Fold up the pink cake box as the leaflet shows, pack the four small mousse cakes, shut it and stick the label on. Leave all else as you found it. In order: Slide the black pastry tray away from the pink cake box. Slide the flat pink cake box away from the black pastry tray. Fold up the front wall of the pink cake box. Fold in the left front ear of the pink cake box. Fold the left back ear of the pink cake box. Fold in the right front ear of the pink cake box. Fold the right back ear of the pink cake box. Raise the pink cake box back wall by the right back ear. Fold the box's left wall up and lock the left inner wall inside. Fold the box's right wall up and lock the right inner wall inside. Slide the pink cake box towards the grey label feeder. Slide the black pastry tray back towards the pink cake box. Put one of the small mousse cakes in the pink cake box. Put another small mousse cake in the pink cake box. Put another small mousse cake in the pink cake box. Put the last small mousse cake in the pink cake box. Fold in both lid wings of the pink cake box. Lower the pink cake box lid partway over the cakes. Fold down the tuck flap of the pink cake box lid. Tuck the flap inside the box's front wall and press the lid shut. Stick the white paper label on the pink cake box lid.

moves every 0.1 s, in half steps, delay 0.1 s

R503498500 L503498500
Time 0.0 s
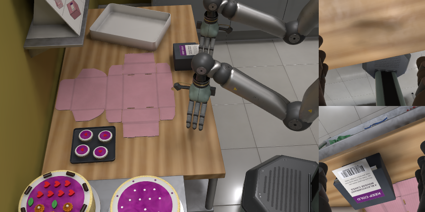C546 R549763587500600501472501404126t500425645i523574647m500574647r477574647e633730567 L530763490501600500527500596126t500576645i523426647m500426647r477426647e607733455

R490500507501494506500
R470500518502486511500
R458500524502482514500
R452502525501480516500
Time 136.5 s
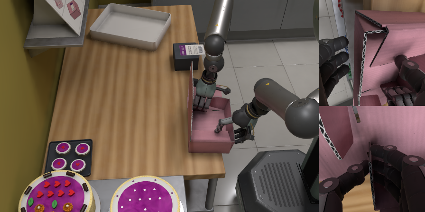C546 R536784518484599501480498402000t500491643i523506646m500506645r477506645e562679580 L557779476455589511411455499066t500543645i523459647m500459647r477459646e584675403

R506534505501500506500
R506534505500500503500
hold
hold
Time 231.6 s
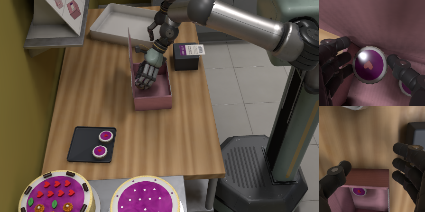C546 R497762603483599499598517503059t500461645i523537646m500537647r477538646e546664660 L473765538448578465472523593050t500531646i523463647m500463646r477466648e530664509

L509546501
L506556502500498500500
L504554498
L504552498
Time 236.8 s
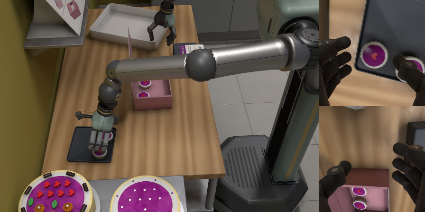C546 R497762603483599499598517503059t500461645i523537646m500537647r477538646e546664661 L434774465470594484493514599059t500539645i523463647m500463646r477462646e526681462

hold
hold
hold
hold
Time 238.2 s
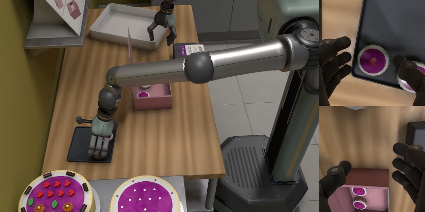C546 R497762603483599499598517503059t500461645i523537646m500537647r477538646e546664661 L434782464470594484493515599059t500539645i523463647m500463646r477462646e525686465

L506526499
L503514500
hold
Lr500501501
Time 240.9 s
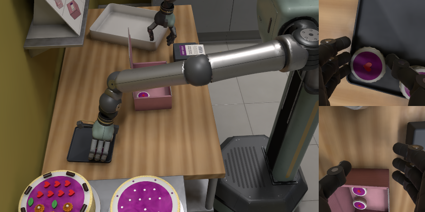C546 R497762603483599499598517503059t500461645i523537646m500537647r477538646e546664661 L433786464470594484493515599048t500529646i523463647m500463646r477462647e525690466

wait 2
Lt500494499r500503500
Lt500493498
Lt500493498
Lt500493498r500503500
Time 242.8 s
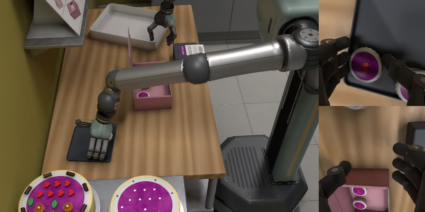C546 R497761603483599499598517503059t500461645i523537646m500537647r477538646e546664661 L432786466470594484493515599043t500523645i523463647m500462647r477461647e524691470

L506496499
hold
hold
hold
Lt500505500r500501499
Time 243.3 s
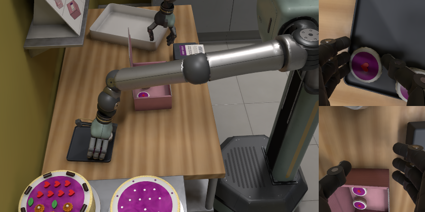C546 R497762603483599499598517503059t500461645i523537646m500537647r477538646e546664661 L432786466470594484493515599043t500523645i523463647m500462647r477461647e524691470

Lt500505501r500500499
Lt500506501
Lt500505501r500501500
Lt500504500
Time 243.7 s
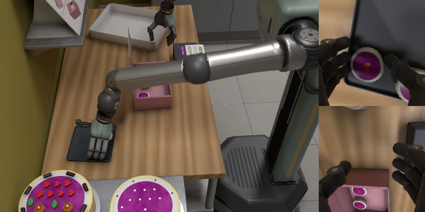C546 R497762603483599499598517503059t500461645i523537646m500537647r477538646e546664661 L432786466470594484493515599048t500528646i523463647m500462647r477461646e524691470

Lt500503500
Lt500503499
Lt500503500
Lt500504500
Lt500504500
Lt500504500
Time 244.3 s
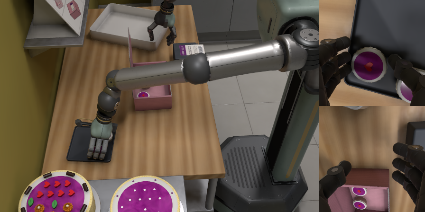C546 R497762603483599499598517503059t500461645i523537646m500537647r477538646e546664661 L432786466470594484493515599053t500533646i523463647m500462647r477462647e524691470

Lt500504500
L504500498t500504500
L504504498
L506510499
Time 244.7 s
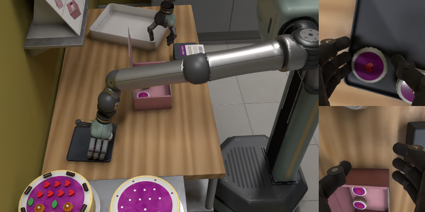C546 R497762603483599499598517503059t500461645i523537646m500537647r477538646e546664661 L432786466470594484493515599057t500537645i523463647m500462647r477462647e524691470

hold
Lt500502499r500499500
Lt500503499
hold
Lt500495500r500502500
Lt500497501r500502501
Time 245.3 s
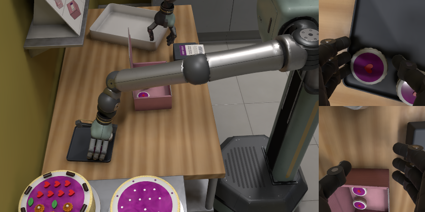C546 R497762603483599499598517503059t500461645i523537646m500537647r477538646e546664661 L432787466470594484493515599059t500539644i523463647m500462647r477463646e524692470

L506502499
hold
hold
hold
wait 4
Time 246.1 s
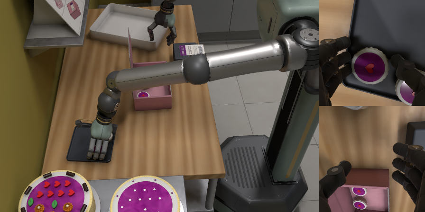C546 R497762603483599499598517503059t500461645i523537646m500537647r477538646e546664661 L432787466469594485493514599056t500536645i523463647m500462647r477465647e524692470

L507500497
L507498497
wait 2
Lt500497500r500503500
L504498498t500496500
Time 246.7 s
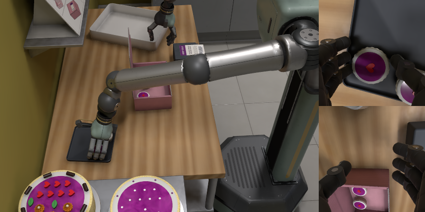C546 R497762603483599499598517503059t500461645i523537646m500537647r477538646e546664661 L432787466470594484493514599056t500536645i523463647m500462647r477465647e524692470

Lr500503500
Lr500503500
Lt500498500
Lr500503500
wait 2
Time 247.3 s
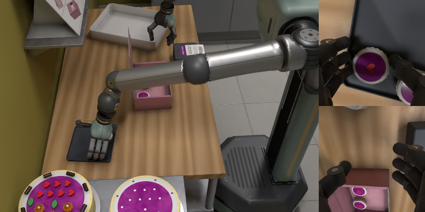C546 R497761603483599499598517503059t500461645i523537646m500537647r477538646e546664661 L432787466470594484493515599053t500533645i523463647m500462647r477468648e524692470

Lr500502500
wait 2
L506482499
L506464499
L504442498
L507432497
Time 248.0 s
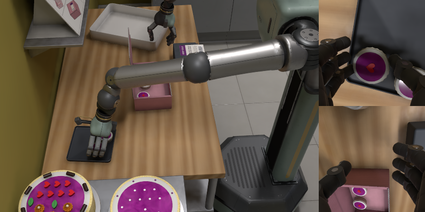C546 R497762603483599499598517503059t500461645i523537646m500537647r477538646e546664661 L432782466470594484493515599053t500533645i523463647m500462647r477468648e524689469

L506450499
hold
hold
hold
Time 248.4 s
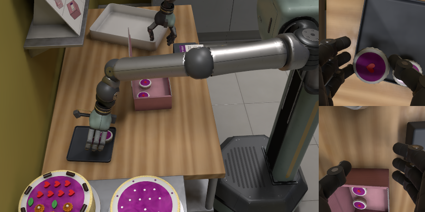C546 R497761603483599499598517503059t500461645i523537646m500537647r477538646e546664661 L432774466470594484493515599053t500533645i523463647m500462647r477469648e525683466

L504498498
hold
L521490505
L551472518500502500500e516476440
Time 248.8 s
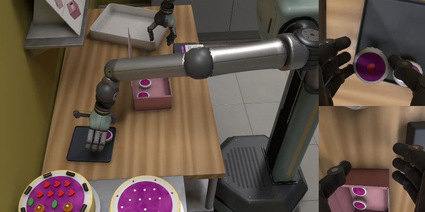C546 R497762603483599499598517503059t500461645i523537646m500537647r477538646e546664661 L432774466470594484493515599053t500533645i523463647m500462647r477469648e525683466

L574456527500504500500e526460423
L585450532500504500500e529456432
L592450537501504498500
L591446539501504498500
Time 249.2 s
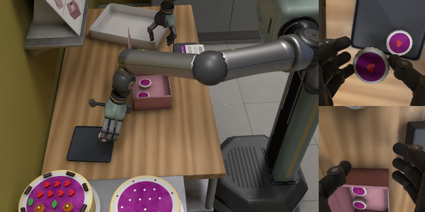C546 R497762603483599499598517503059t500461645i523537646m500537647r477538646e546664661 L446767472469594485495515599053t500533645i523463647m500462647r477469648e530674451

L591448539501504498500e526456467
L593448538500504497500e526454474
L595450536500504497500e524456480
L592450537501504498500e524448490
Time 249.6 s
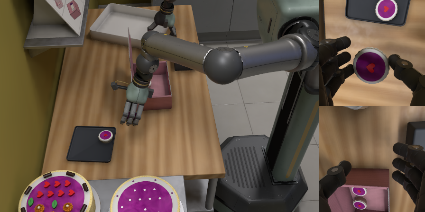C546 R497762603483599499598517503059t500461645i523537646m500537647r477538646e546664661 L467754481468594486499514599053t500533645i523463647m500462647r477469648e537664441

L591450539501504498500e524438500
L585456542498504499500e519442511
L574466548500504497500e511444525
L561478556500504497500e500458537
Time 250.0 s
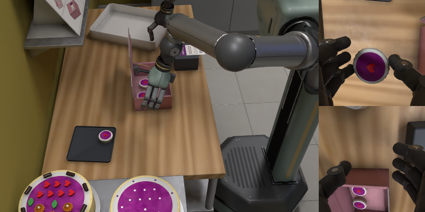C546 R497761603483599499598517503059t500461645i523537646m500537647r477538646e546664661 L486744490467594487503515599053t500533645i523463647m500462647r477469648e543652440

L546490563500504497500e489472546
L530506574501506498500e481474568
L516516581e472482579
L505528585500504500500e463504585
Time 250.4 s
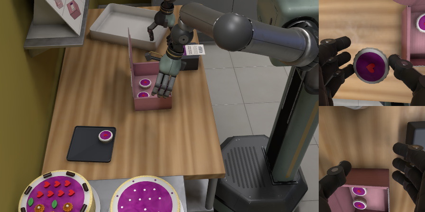C546 R497761603483599499598517503059t500461645i523537646m500537647r477538646e546664660 L494743505468594489507514599053t500533645i523463647m500462647r477469648e542644450

L499536590500504500500
L496538591500504500500
L494536590500506500500
L496536591502506501500
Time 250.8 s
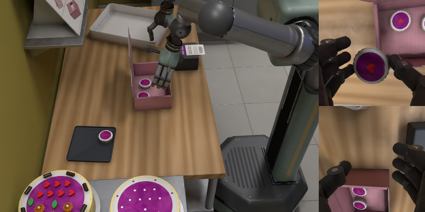C546 R497762603483599499598517503059t500461645i523537646m500537647r477538646e546664660 L494751525468594489509515598053t500533645i523463647m500462647r477469648e534646469

L496536591502504501500
L494536590502504501500
L494536590500506500500
L495536588
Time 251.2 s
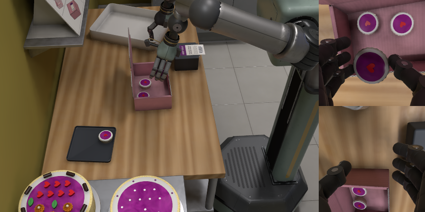C546 R497762603483599499598517503059t500461645i523537646m500537647r477538646e546664660 L492760546467594490513515598053t500533645i523463647m500462647r477469648e529654488

L497534582502504501500
L500520547
L502504511
hold
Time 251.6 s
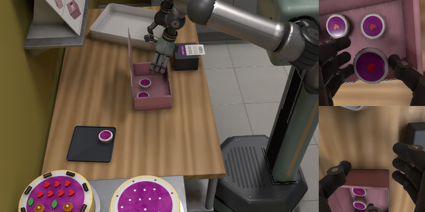C546 R497762603483599499598517503059t500461645i523537646m500537647r477538646e546664660 L491766560467594491515515598053t500533645i523463647m500462647r477469648e529661504

hold
hold
hold
L500498500
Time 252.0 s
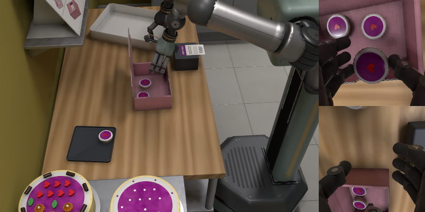C546 R497761603483599499598517503059t500461645i523537646m500537647r477538646e546664660 L491766559467594491515514598053t500533645i523463647m500462647r477469648e529661503

L498498499
hold
hold
L502498497
hold
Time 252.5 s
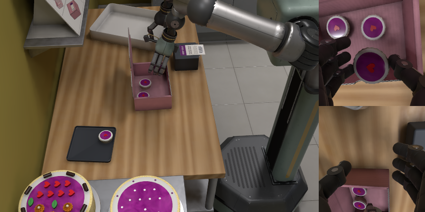C546 R497762603483599499598517503059t500461645i523537646m500537647r477538646e546664660 L491766560467594491515514598053t500533645i523463647m500462647r477469648e529661504

L504512498
L505536496
L505554496
L504558498
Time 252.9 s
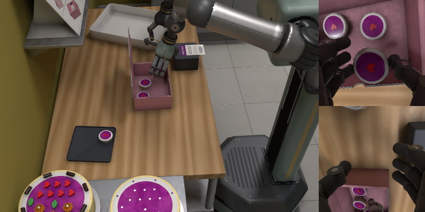C546 R497762603483599499598517503059t500461645i523537646m500537647r477538646e546664660 L491771559467594491515514598053t500533645i523463647m500462647r477469648e528663504

L502554497e490550503
L502550497e490558497
L502542497e492550497
L502534497e496536505
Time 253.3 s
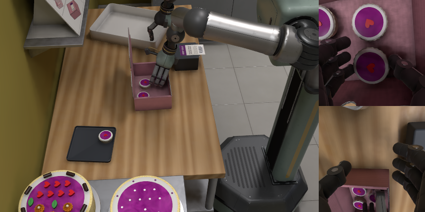C546 R497762603483599499598517503059t500461645i523537646m500537647r477538646e546664660 L491783559467594491515514598053t500533645i523463647m500462647r477469648e527674505

L503520500e499520502
hold
hold
Lt500502500r500498500
Lt500506500r500496500
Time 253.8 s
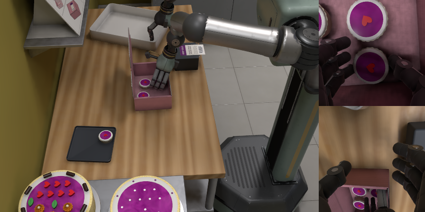C546 R497762603483599499598517503059t500461645i523537646m500537647r477538646e546664660 L492787559467594491515514598053t500533645i523463647m500462647r477469648e526678505

Lt500507501
Lt500505500r500497500
Lt500505500r500497500
L501500498r500498500
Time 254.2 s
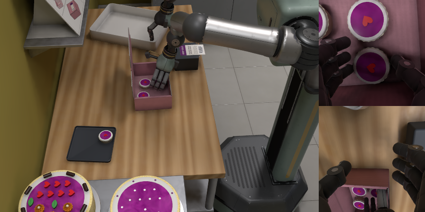C546 R497762603483599499598517503059t500461645i523537646m500537647r477538646e546664660 L492787559467594491515514598058t500538646i523463647m500462647r477465648e526678505

Lt500504499
hold
hold
Lt500501500
Lt500499501
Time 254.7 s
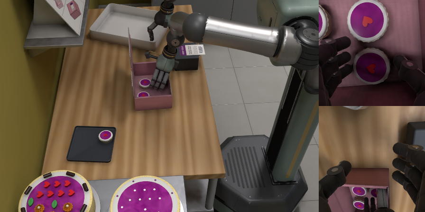C546 R497762603483599499598517503059t500461645i523537646m500537647r477538646e546664660 L491787559467594491515514598061t500541645i523463647m500462647r477464648e526678505

Lt500498501
hold
Lt500498501
L502492497
L502474497
L501454498
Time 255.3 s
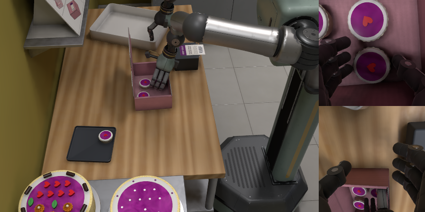C546 R497762603483599499598517503059t500461645i523537646m500537647r477538646e546664660 L492786559467594491515514598059t500539646i523463647m500462647r477464648e526678505

L501436498t500501499r500499499
L504428498
L503422500
L502434480r500499500
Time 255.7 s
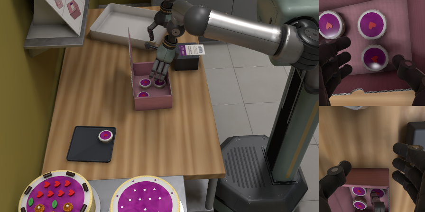C546 R497762603483599499598517503059t500461645i523537646m500537647r477538646e546664660 L492772559467594492515514598059t500539645i523463647m500462647r477463647e527670502

L506458437500498500500
L509476405500496500500
L509482395500496500500
L509482395500496500500
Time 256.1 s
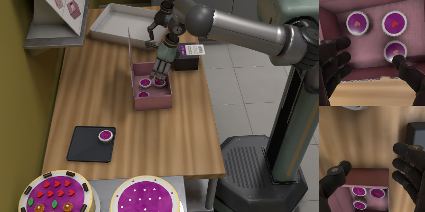C546 R497762603483599499598517503059t500461645i523537646m500537647r477538646e546664660 L492764545467594491514514598059t500539645i523463647m500462647r477463647e526662490

L511482397500494500500
L510482398e517480411
L510480398498496499500
L509480395498494499500
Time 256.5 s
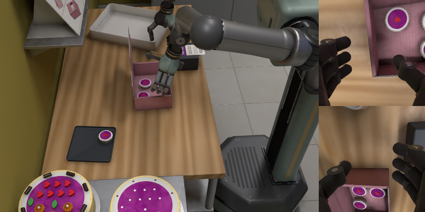C546 R497762603483599499598517503059t500461645i523537646m500537647r477538646e546664661 L494760523467594490510514598059t500539645i523463647m500462647r477463647e529658469

L509482395500494500500
L507484399500496500500
L502484402500496500500
L492484413499496502500
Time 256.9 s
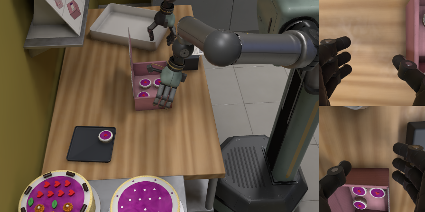C546 R497762603483599499598517503059t500461645i523537646m500537647r477538646e546664661 L495756500467594489507514599059t500539645i523463647m500462647r477463647e536655449

L476486424499494502500e531498451
L461490435498494499500
L443492449498496499500
L428494460500496500500
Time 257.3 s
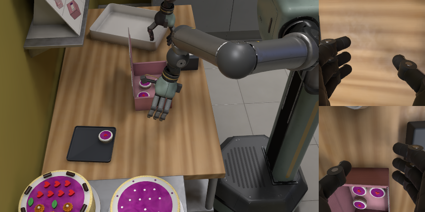C546 R497761603483599499598517503059t500461645i523537646m500537647r477538646e546664661 L488754484468594487503515599059t500539645i523463647m500462647r477463647e544655436

L413496469499496502500
L408498477499496502500
L406502484500494503500
L407510489500494503500
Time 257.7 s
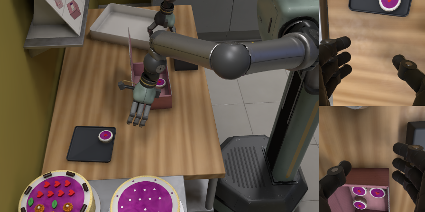C546 R497762603483599499598517503059t500461645i523537646m500537647r477538646e546664660 L469754478468594486500515599059t500539645i523463647m500462647r477463647e541658439

L415524495499496502500e458528561
L422540505499496502500e458536568
L429554516500496503500
L436566523500496503500
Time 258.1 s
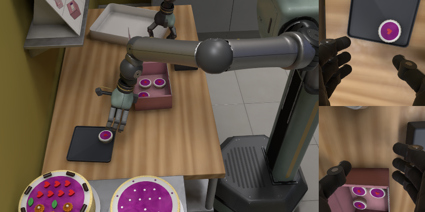C546 R497762603483599499598517503059t500461645i523537646m500537647r477538646e546664661 L450761478468594485496515599059t500539645i523463647m500462647r477463647e532664451

L438572527499496502500
L452560525499496502500
L478530514
hold
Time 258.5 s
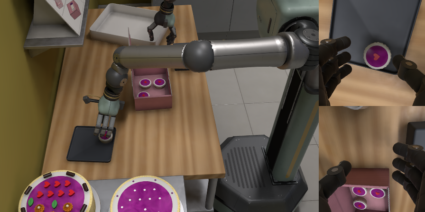C546 R497762603483599499598517503059t500461645i523537646m500537647r477538646e546664661 L438773483469594483494515599059t500539645i523463647m500462647r477463647e525677467

hold
L504498498502500501500
L503512500
L503534500
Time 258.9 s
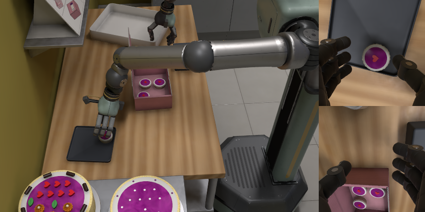C546 R497761603483599499598517503059t500461645i523537646m500537647r477538646e546664661 L438774483468593484493515599059t500539645i523463647m500462647r477463647e525678468

L503546502
L504542501
L504534498
L504528498
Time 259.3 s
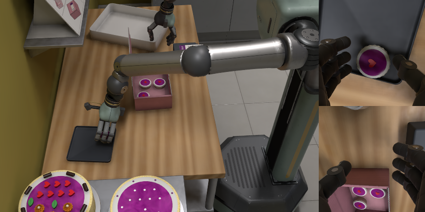C546 R497762603483599499598517503059t500461645i523537646m500537647r477538646e546664661 L438784483468593484493515599059t500539645i523463647m500462647r477463647e524684470

L503522500
L503510500
hold
Lt500502500
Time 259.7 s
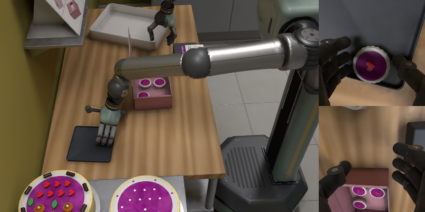C546 R497761603483599499598517503059t500461645i523537646m500537647r477538646e546664661 L438787483468593484493514599058t500538645i523463647m500462647r477463647e524687471

hold
L502502497t500503501
L502498497t500504501
L501498498t500503501
L501498498
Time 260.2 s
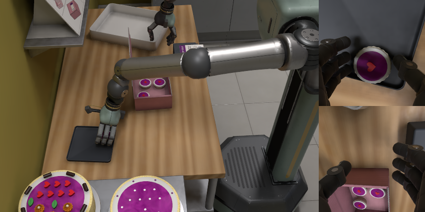C546 R497762603483599499598517503059t500461645i523537646m500537647r477538646e546664661 L437787483468593484493514599060t500540645i523463647m500462647r477463647e524687470

Lt500501500
Lt500499500
Lt500498499
Lr500503500
Lt500495500r500502500
Lr500502500
Lt500497501r500502500
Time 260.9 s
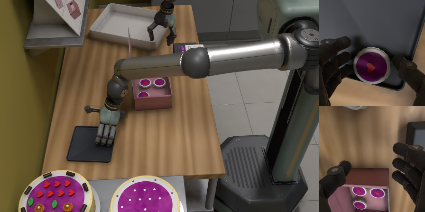C546 R497762603483599499598517503059t500461645i523537646m500537647r477538646e546664661 L437787483468593484493515599058t500539645i523463647m500462647r477464647e524687471

Lt500497501
Lt500497500r500502500
Lt500496500r500502500
Lt500496500r500502500
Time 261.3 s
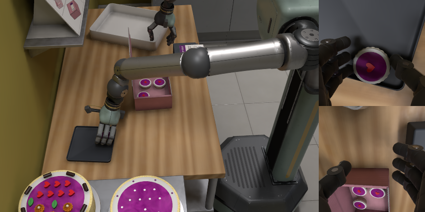C546 R497762603483599499598517503059t500461645i523537646m500537647r477538646e546664661 L437787483468593484493515599054t500534645i523463647m500462647r477466647e524687471

Lt500496500r500502500
Lt500496500r500502500
Lt500496500r500502501
hold
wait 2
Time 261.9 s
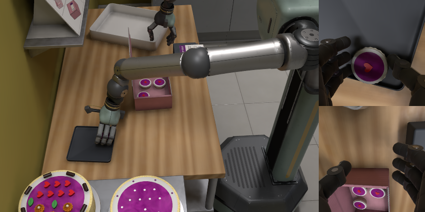C546 R497762603483599499598517503059t500461645i523537646m500537647r477538646e546664661 L437787483468593484493515599050t500531646i523463647m500462647r477466648e524687471

hold
L504498498
hold
hold
L504498498
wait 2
L503486500
L503468500
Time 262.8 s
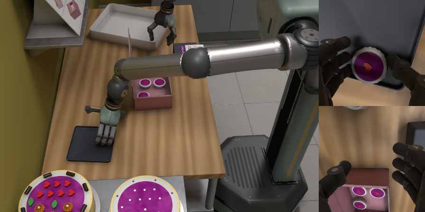C546 R497762603483599499598517503059t500461645i523537646m500537647r477538646e546664661 L438787483468593484493515599050t500530646i523463647m500462647r477467648e524686471

L504446498
L506432499
L503448500
hold
